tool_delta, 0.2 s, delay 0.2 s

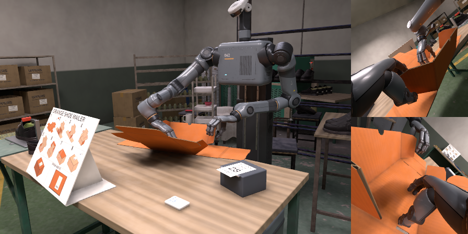R -64 441 1400, 0 100 -1, 88 0 -47, 71, tips 17 3 124, 28 91 125, 6 90 124, -16 91 121. L 180 390 1376, -48 85 -20, 78 52 35, 40, tips 16 -19 123, 26 -75 124, 6 -75 124, -15 -75 121. Base. Camera 1239, -1 21 98, 100 4 0

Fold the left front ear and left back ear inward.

R501499512500501500502t501500500i500500500m500503501r500500500 L521455520467505511501t500500500i500500500m500500500r500500500 B500500500
